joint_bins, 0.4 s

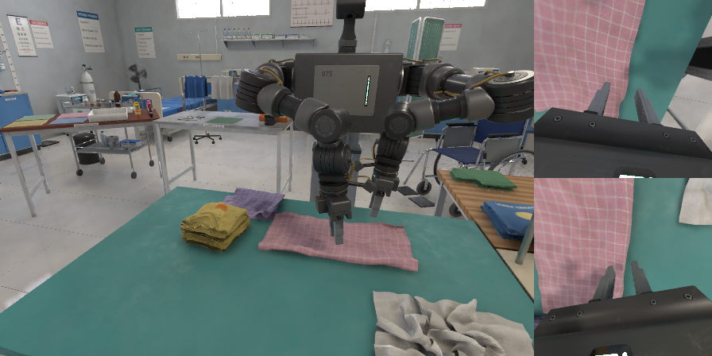R joints 89 2 -106 72 -67 7 55, 564 -7 855, 0 13 -99, 96 28 3, 29. L joints 89 20 -109 126 -67 -13 99, 374 109 845, -1 -12 -99, -100 8 0, 44. Torso joints 724. Base. Camera 1242 -55 1277, -91 -18 -37, -19 98 0

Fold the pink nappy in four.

122 117 130 105 118 128 159 75 124 98 134 105 124 131 137 111 128 128 128 128
